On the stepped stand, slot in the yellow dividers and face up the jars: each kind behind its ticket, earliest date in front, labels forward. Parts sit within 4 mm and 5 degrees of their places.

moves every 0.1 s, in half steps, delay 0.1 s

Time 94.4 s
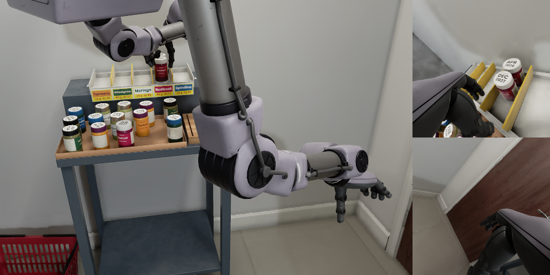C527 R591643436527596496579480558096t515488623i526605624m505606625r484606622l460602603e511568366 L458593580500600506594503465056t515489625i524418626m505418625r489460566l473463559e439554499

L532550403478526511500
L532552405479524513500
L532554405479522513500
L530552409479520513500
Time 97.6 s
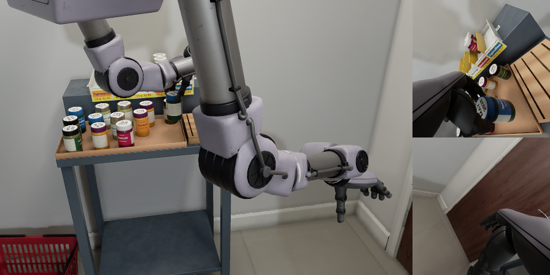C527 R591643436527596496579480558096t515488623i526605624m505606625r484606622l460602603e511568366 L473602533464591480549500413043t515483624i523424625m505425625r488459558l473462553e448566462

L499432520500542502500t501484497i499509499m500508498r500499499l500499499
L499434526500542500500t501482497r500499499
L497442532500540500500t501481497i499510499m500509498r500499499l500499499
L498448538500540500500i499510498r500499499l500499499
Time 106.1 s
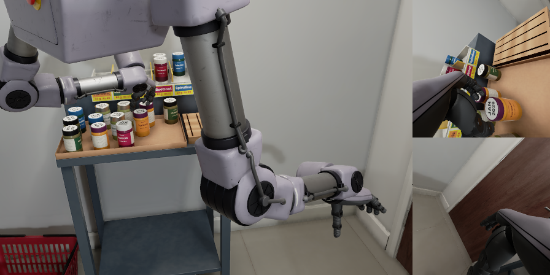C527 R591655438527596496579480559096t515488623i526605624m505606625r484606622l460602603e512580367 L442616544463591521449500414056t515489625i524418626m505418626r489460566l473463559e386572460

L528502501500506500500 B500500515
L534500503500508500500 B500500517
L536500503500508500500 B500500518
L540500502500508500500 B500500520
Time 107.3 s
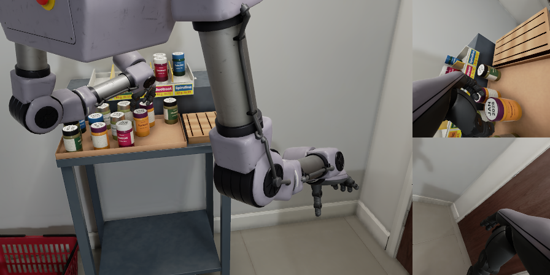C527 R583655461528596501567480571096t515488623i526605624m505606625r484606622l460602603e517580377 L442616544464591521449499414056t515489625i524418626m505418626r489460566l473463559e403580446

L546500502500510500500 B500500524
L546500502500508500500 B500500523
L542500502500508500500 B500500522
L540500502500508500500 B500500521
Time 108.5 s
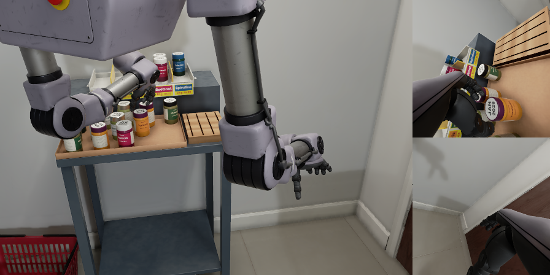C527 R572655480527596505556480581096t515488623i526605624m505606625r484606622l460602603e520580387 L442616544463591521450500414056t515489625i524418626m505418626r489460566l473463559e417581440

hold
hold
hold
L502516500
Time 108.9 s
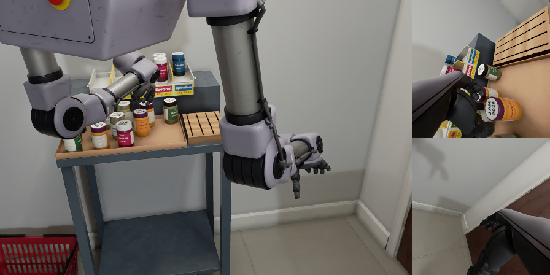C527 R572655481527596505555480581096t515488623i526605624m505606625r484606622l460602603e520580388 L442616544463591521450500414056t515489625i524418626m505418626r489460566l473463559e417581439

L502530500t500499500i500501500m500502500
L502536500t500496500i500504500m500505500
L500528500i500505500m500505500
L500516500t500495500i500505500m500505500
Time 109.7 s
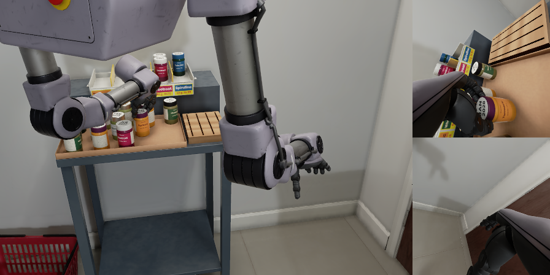C527 R572655481527596505555480581096t515488623i526605624m505606625r484606622l460602603e520580388 L442623544463591521450500414046t515485624i523424626m505425626r489460566l473463559e417581439

L498466500t503467491i499517496m500515495l500500497
L494444504t502472493i499515497m500513496r500500497
L488428508500504500500t503473494i499515497r500500497l500500498
L481416515500506500500t502477495i499514497m500511497l500500498
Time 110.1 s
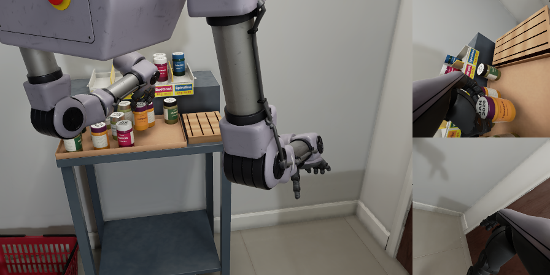C527 R572655481527596505555480581096t515488623i526605624m505606625r484606622l460602603e520580388 L441615544463591521450500414042t514482624i523425626m505426625r489460562l473463556e417581440

L473408521500506500500t502481496i499512498m500509498r500500497l500500498
L463406530500506500500t502484497i499510498m500507498l500499498
L456404540500506500500t502487498i499508499m500506499r500499497l500499498
L448410550500508500500t502488499l500499498
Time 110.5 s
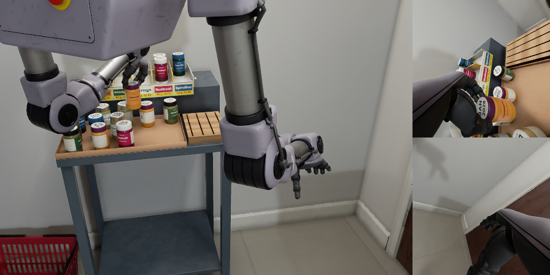C527 R572655481527596505555480581096t515488623i526605624m505606625r484606622l460602603e520580388 L435597549465591523445500416043t514483624i523425626m505426625r489460559l473462554e411581448

L444416558500508500500t501489499i499507499m500505499r500499498l500499498
L439426567500510500500r500499499
L433436573500510500500t501488498r500499499l500499499
L425454579500510500500
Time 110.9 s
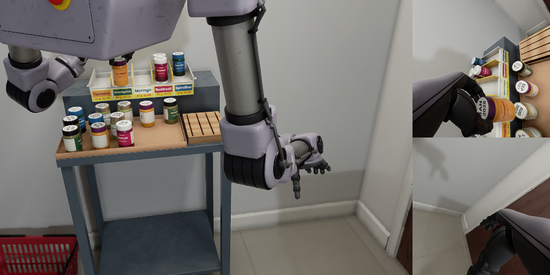C527 R572655481527596505555480581096t515488623i526605624m505606625r484606622l460602603e520580388 L424580561466591525440500420043t515484625i523425626m505426625r488459557l472461551e392575467

L421468583500510500500
L421486587500510500500t501486498i499508499m500505499r500499499l500499500
L426498591500510498500t501485498m500506499
L434514593502510498500
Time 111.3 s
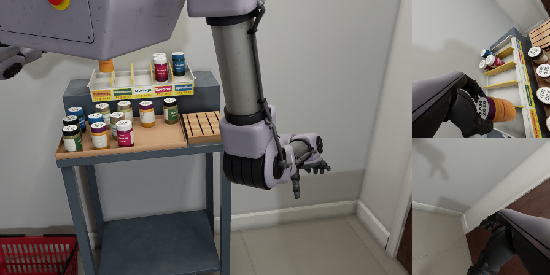C527 R572655481527596505555480581096t515488623i526605624m505606625r484606622l460602603e520580388 L408575579468591527434499424043t515484624i523425626m505426625r488458556l472460551e369558481

L444526594502508500500m500506498
L464542592502508500500t501487498
L487552581502508500500
L498556560t501488499i499507499m500505499
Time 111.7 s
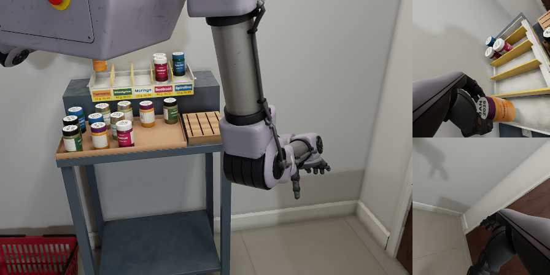C527 R572655481527596505555480581096t515488623i526605624m505606625r484606622l460602603e520580388 L398580598470591529430500428043t515483624i523425626m505426625r488457555l472460551e371552490

L500552542500504502500
L501534522t501488498
hold
L502504500t501489498
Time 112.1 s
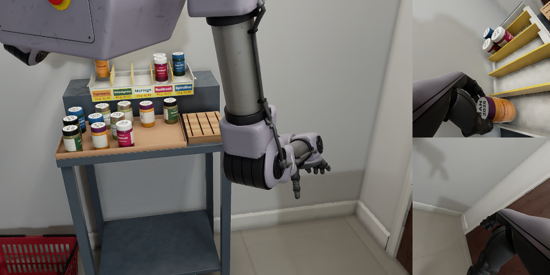C527 R572655481527596505555480581096t515488623i526605624m505606625r484606622l460602603e520580388 L397588605470591530428499430043t515484625i523425626m505426625r488457555l472460551e382553496

L500502498502500500500
Lt501488498
L500500500t501487498
L500502502t501486498i499508498m500506498
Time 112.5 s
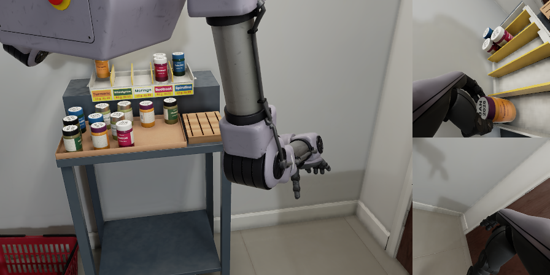C527 R572655481527596505555480581096t515488623i526605624m505606625r484606622l460602603e520580388 L397589605470591530428500430043t515484624i523425626m505426625r488457555l472460551e381554496

L498508510498502498500
L499514514496502496500
L500514512496502498500t501484498i499509499
L500514506t501487498i500507499m500505499
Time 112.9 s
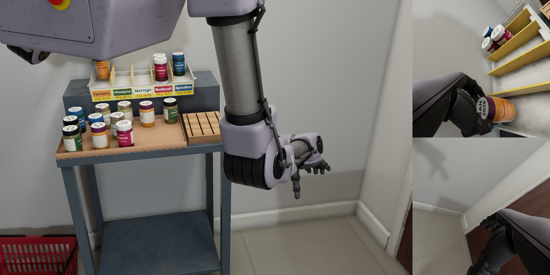C527 R572655481527596505555480581096t515488623i526605624m505606625r484606622l460602603e520580388 L397591607472592529428500431043t515484624i523425625m505426625r488457555l472460551e383553497

L500512502t500496500i500502500m500502500
L500508500t500501500i500500499m500499500
Li500499500
Lt500501500i500499500m500499500
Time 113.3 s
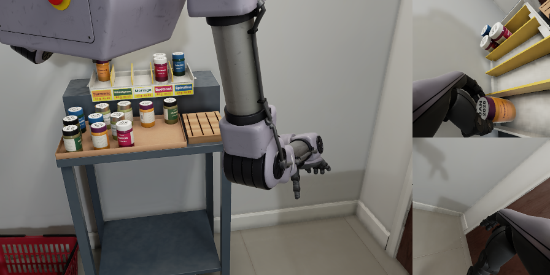C527 R572655481527596505555480581096t515488623i526605624m505606625r484606622l460602603e520580388 L397593607472592529428499431045t515485625i523424625m505425625r488457555l472460551e385553498

Li500499500m500499500
L500498500t500503500i500497500m500497500
L500488500t500505500i500495500m500493500r500501503l500501502
L500478498t500503500m500494500r500501505l500501504
L502472490500492498500r500501506l500501504
L505476480500482498500m500499500r500501506l500501504
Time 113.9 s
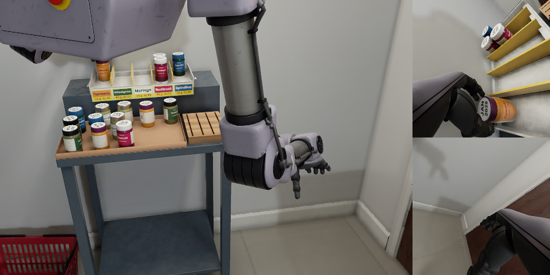C527 R572655481527596505555480581096t515488623i526605624m505606625r484606622l460602603e520580388 L397591607472592529428499431055t514489625i524419625m505419625r488458558l472460553e384552498

L505482466500472500500r500501505l500501504
L500490454500466500500t501499500r500501504l500501503
L496496444500462500500l500501502
L493502436500460500500
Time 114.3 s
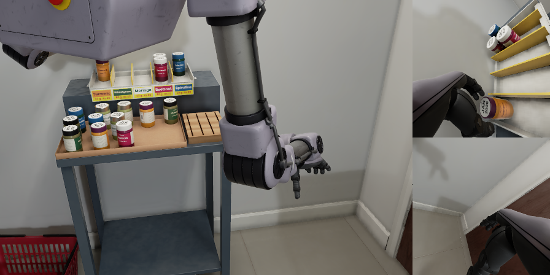C527 R572655481527596505555480581096t515488623i526605624m505606625r484606622l460602603e520580388 L398587601468592524441500420056t515489625i524418625m505418625r489459565l473462558e381556493

L493508430500460502500
L489514424500458502500l500500501
L487518422500458500500
L485522421500460500500
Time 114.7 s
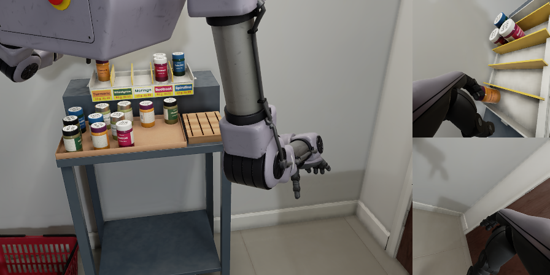C527 R572655481527596505555480581096t515488623i526605624m505606625r484606622l460602603e520580388 L396588586462591514466500406056t515489625i524418625m505418625r489460566l473462559e377562483

L485526419500460502500
L485532417498458502500
L485536419498458500500
L485538421498458500500
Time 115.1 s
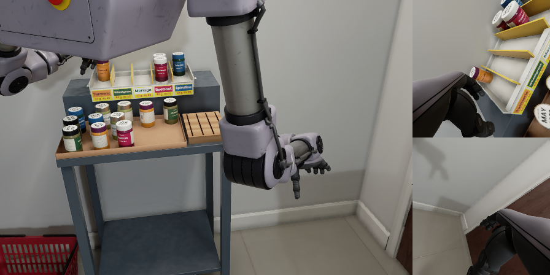C527 R572655481527596505555480581096t515488623i526605624m505606625r484606622l460602603e520580388 L392593569459591503494501400055t515489625i524418625m505418625r489460566l473462560e375567472

L485540423498458502500
L487542424498458502500
L487544430498458502500
L487546436498460500500
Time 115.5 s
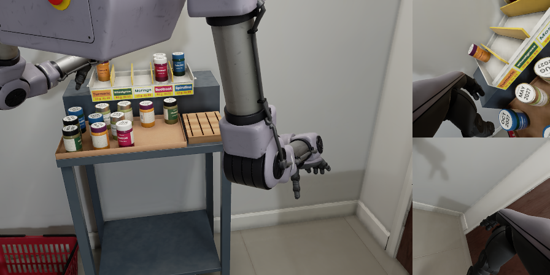C527 R572655481527596505555480581096t515488623i526605624m505606625r484606622l460602603e520580388 L389601552460591491524501403055t515489625i524418625m505418625r489460566l473462560e378572462

L488546440498460500500
L488544444498460502500
L490538452498460502500
L492534460498464500500
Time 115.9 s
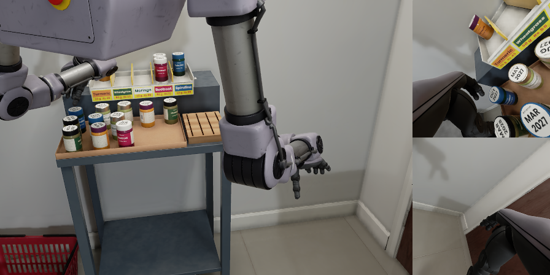C527 R572655481527596505555480581096t515488623i526605624m505606625r484606622l460602603e520580388 L387610539464591479551500414055t515489625i524418625m505418625r489460566l473462560e382575455

L493528468500470500500
L493522476500476500500
L497512486498486500500
hold
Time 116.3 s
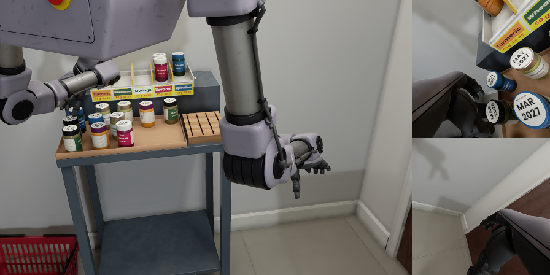C527 R572655481527596505555480581096t515488623i526605624m505606625r484606622l460602603e520580388 L386616532469591472569500427055t515489625i524418625m505418625r489460566l473462560e385577453

hold
hold
L498516502
L498530502t500499500i500502500m500502500
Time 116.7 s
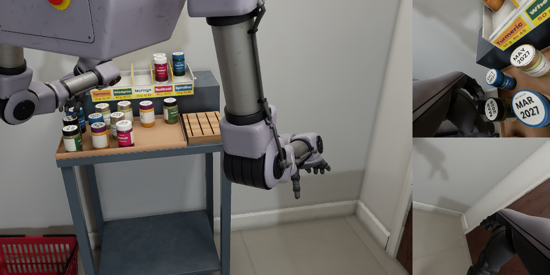C527 R572655481527596505555480581096t515488623i526605624m505606625r484606622l460602603e520580388 L386616531470591470570500429055t515489625i524418625m505418625r489460566l473462560e385577453

L500534500t500495500i500505500m500505500
L500528500m500505500
L500516502t500495500i500505500m500505500
Lt500500499i500501500m500501500
